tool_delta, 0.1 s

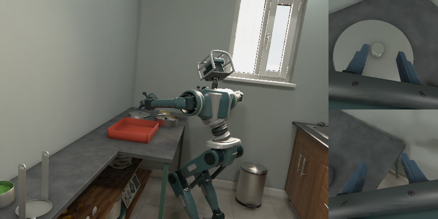R 302 389 2443, -44 64 63, 81 -2 58, 64. L -152 472 2315, -40 63 67, 85 -1 52, 53. Base. Camera 545, 2 20 98, 100 -10 0

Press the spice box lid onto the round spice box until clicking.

R500500500 L499498503500500500500 B500500500
